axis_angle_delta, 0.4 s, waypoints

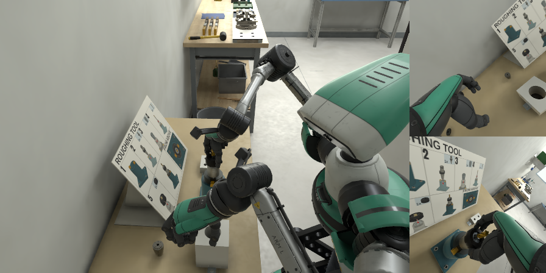R 453 -100 1052, 1 0 -100, 43 -90 0, 42, tips 14 16 124, 24 74 125, 6 73 125, -10 41 58, -21 40 53. L 470 256 1117, 0 1 -100, -99 11 0, 61, tips 15 -9 124, 24 -84 125, 7 -85 125, -10 -40 66, -21 -39 59. Base. Camera 403 663 1652, 8 -83 -56, -100 -9 -2

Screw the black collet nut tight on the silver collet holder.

right position: 0.0 -0.1 -0.2; rotation: 0.01 0.01 -1.00 49.4; gripper: 2.8; thumb: 0.5 2.0 -0.4; index: -0.1 -0.9 -0.1; middle: 0.0 -0.6 -0.2; ring: -0.1 0.1 -0.2; little: 0.0 0.1 -0.2
left position: 0.1 0.0 0.0; gripper: 6.1; thumb: 0.0 0.0 0.0; index: 0.0 0.0 0.0; ring: 0.0 0.0 0.0; little: 0.1 0.0 0.0
base: 0.0 0.0 0.0
